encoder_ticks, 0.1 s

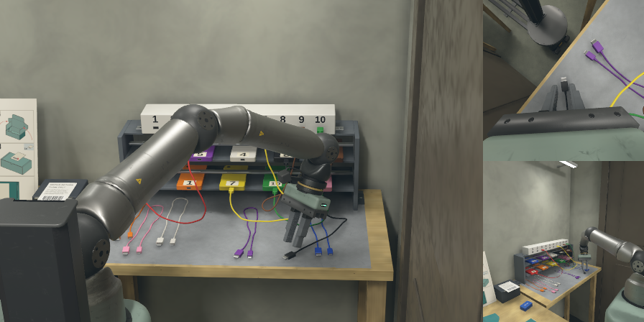R joints 22 73 -38 54 37 88 173, 526 -355 44, -28 30 -91, 73 68 0, 23. Torso joints 587. Camera -1126 -412 978, 91 9 -40, 9 -100 -3
2295,2876,1619,2667,2471,3045,4012,23,587

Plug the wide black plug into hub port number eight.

2295,2880,1620,2664,2471,3042,4008,23,587
